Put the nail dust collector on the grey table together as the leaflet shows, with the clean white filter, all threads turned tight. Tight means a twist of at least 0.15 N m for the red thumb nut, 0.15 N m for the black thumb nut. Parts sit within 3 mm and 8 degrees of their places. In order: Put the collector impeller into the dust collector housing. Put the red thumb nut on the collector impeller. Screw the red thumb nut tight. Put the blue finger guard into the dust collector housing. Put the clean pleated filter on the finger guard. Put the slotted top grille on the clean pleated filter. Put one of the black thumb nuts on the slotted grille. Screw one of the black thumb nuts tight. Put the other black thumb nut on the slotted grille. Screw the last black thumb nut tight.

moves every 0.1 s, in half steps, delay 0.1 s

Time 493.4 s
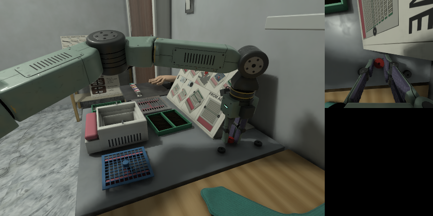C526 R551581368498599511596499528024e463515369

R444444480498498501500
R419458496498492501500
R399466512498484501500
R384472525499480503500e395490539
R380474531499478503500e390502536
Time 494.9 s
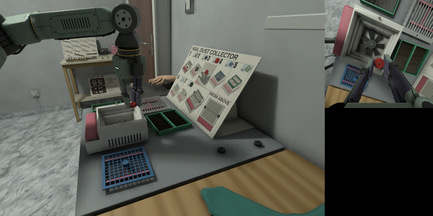C526 R465560385493599508571499571024e382506375

R446556516501490502500
R468570510500494500500
R485564505500496500500
R494548502
R499524498
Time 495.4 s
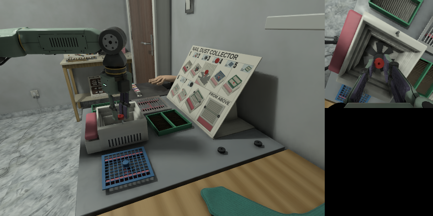C526 R459574387492599507568500574024e374512373

hold
R500500500
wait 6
R500502500
R500504500
hold
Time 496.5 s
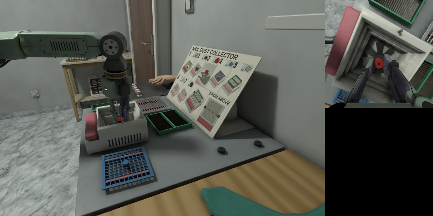C526 R459575387493599507568500574024e374513374

hold
hold
R499500503
hold
hold
hold
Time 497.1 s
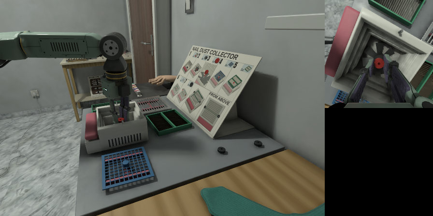C526 R459575388493599507568500574024e374513373

R500506500
R500512500
R500512500
R500508500
hold
hold
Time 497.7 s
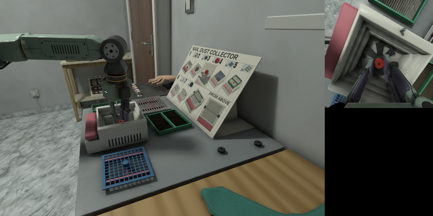C526 R459577387493599507568500574024e374514374

hold
hold
R500502500500500500510
R500502500500500500509
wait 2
R500500500499500498500
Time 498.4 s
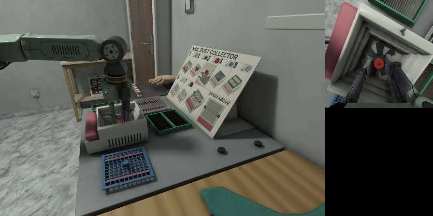C526 R459578388493599507568500574033e374514374

R500500500496500495500
R498498501494500494500
R498498501494500494500
R500500500494500494500
R500500500494500494500
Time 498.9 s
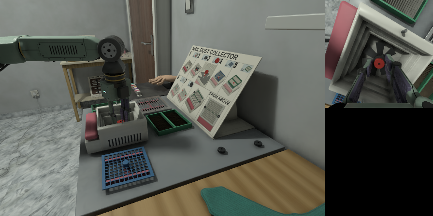C526 R459577388497600503568499574033e371517373

R500500500494500495479
hold
hold
hold
hold
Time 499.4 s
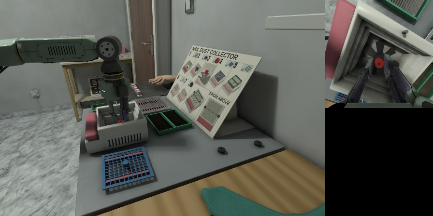C526 R459577388500600500568500574025e370518373

hold
hold
hold
R500500500500526500500e499514503
R500500500500574500500
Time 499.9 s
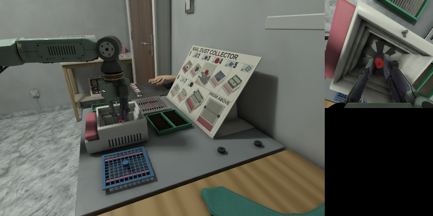C526 R459577388500600500569500572024e370519373

R500500500500608500500
R500502500500622500500
R500502500500624500500
R500502500501624502500e502526506
R498502501501624502500
